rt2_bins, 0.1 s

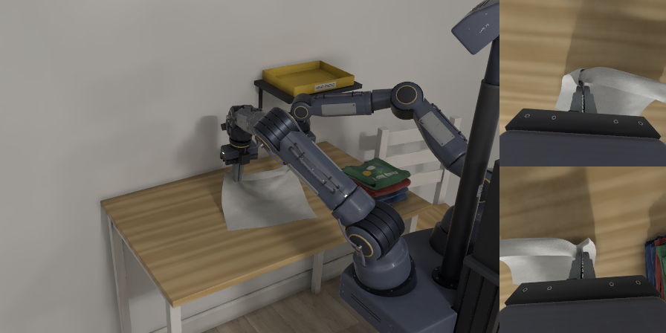R 601 58 116, 13 0 -99, -16 -99 -2, 2. L 627 260 114, 13 0 -99, -4 -100 0, 2. Base. Camera -737 1049 985, 75 -46 -47, -51 -86 2

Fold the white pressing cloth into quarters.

0 136 127 119 130 123 128 255 135 127 120 127 124 129 255 128 128 128
